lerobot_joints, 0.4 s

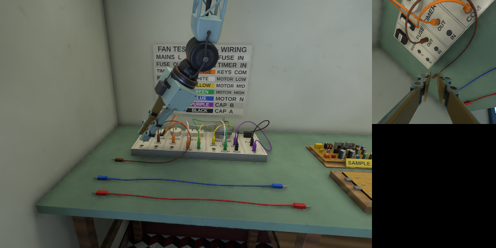R joints 62 52 112 103 28 -15, 561 -654 118, 57 -8 -82, -44 81 -39, 20. Torso joints 241. Base. Camera 361 2 416, 8 -93 -36, -100 -8 1
{"j1.pos": 61.6, "j2.pos": 52.0, "j3.pos": 112.1, "j4.pos": 103.2, "j5.pos": 28.4, "j6.pos": -14.8, "grip.pos": 11, "t1.pos": 241.3, "forward.pos": 0.0, "left.pos": 0.0, "turn_left.pos": 0.0}

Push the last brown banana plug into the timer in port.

{"j1.pos": 64.8, "j2.pos": 56.7, "j3.pos": 112.5, "j4.pos": 108.4, "j5.pos": 40.8, "j6.pos": -9.2, "grip.pos": 11, "t1.pos": 241.3, "forward.pos": -0.2, "left.pos": 0.1, "turn_left.pos": 0.0}
